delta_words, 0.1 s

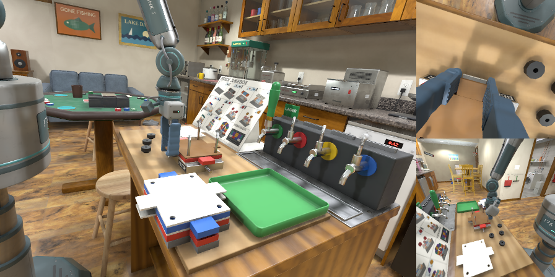R -101 243 631, 0 100 0, -47 0 88, 39. Camera 295, 3 30 95, 99 -10 0

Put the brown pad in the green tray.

R right 1 up 14 away 1 close 4
